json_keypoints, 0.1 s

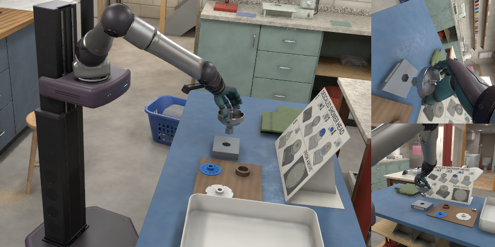R 582 127 996, 47 8 -88, -16 99 1, 93, tips 15 -6 125, 22 102 125, 4 102 126, -13 96 121, -28 96 107. Base. Camera 984 -1379 1701, -32 84 -44, 92 39 7
{"arm": {"points": [525.0, 117.1, 1101.5, 591.2, 71.6, 996.0, 572.8, 182.6, 996.6], "thumb": [15.2, -5.9, 124.5], "index": [21.8, 101.5, 125.0], "middle": [4.1, 101.7, 125.6], "ring": [-12.6, 95.6, 121.4], "little": [-28.2, 96.3, 106.5]}, "base": [0.0, 0.0, 0.000]}

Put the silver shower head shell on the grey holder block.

{"arm": {"points": [520.4, 122.8, 1077.7, 585.7, 86.3, 971.9, 568.5, 182.4, 973.2], "thumb": [16.1, 25.5, 126.6], "index": [20.3, 77.7, 127.8], "middle": [4.6, 90.1, 126.1], "ring": [-12.6, 95.4, 121.4], "little": [-28.1, 96.2, 106.6]}, "base": [-0.1, 0.1, 0.000]}
